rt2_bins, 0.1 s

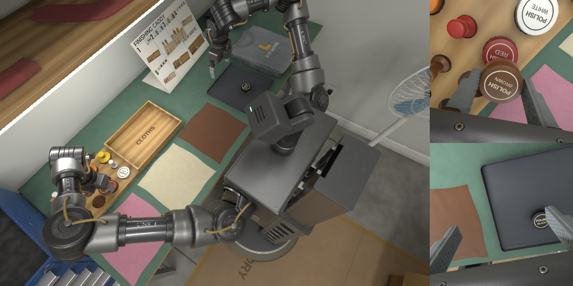R 502 -262 191, 0 0 -100, 10 -100 0, 110. L 552 442 85, 0 -1 -100, -88 -48 1, 53. Base. Camera 20 350 958, 31 -34 -89, -79 -61 -4

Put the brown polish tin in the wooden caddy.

0 128 128 128 128 128 128 0 130 139 127 128 128 132 146 128 128 128
